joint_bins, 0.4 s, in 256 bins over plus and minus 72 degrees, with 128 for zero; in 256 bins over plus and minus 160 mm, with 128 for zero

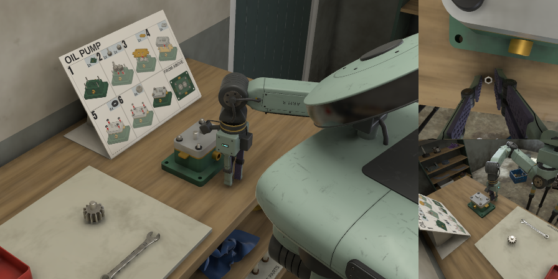R joints 88 109 -74 125 -65 92 18, 566 -130 23, 0 0 -100, 37 -93 0, 22. Torso joints 581. Base. Camera -154 598 848, 61 -55 -57, -67 -75 1

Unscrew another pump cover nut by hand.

128 133 139 120 138 137 171 47 128 128 128 128
